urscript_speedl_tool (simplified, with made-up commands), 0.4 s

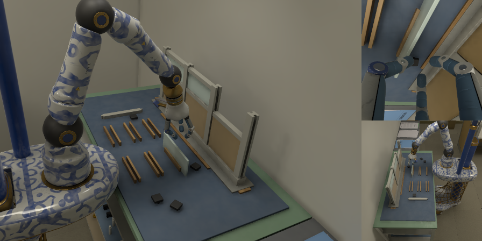R 63 676 1031, 23 97 12, 86 -26 44, 32, tips 0 -24 147, 21 12 146, -21 12 146. Base. Camera 818, 5 51 86, 100 -9 0

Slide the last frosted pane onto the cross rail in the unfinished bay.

speedl(in_tool([0.015, -0.033, 0.051, -0.03, 0.00, 0.00]), a=5)
rq_move(198)
set_thumb([0.000, 0.000, 0.000])
set_index([0.000, 0.000, 0.000])
set_middle([0.000, 0.000, 0.000])
set_base([0.000, 0.000, 0.000])
